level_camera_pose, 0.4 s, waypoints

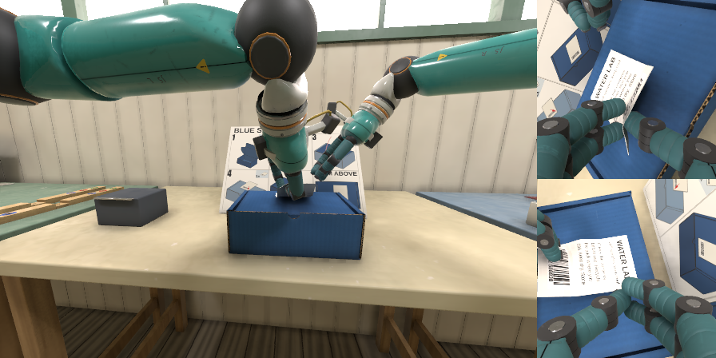R 117 58 418, -60 79 14, 24 0 97, 0, tips 0 -5 145, 12 4 147, -12 5 146. L 38 75 346, 13 71 69, 32 63 -71, 0, tips 0 6 143, 12 -9 146, -12 -8 146. Base. Camera 999, 0 17 98, 100 0 0
R529515355440579514524500597000t500500500i500500500m500500500 L509519337513571569532563429000t500500500i500500500m500500500 B500500500

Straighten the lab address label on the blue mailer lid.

R527516356440579515524500597000t500502499i500498499m500498499 L509522336513571569532563429000
